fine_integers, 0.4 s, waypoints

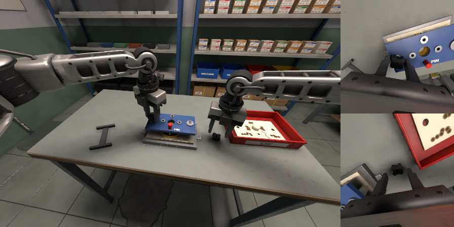R 430 -184 50, 0 0 -100, -37 -93 0, 52. L 462 81 99, 0 0 -100, -59 -81 0, 40. Base. Head 1 40. Camera 125 2 399, 76 2 -64, 2 -100 0
43039,-18445,4999,-30830,5919,-25,5234,46181,8066,9926,-29859,9706,14,3987,0,0,0,232,7004

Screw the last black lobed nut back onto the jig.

43058,-18441,5000,-30831,5918,-23,5234,46184,8076,9930,-30327,8129,11,5253,-8,0,0,234,7003
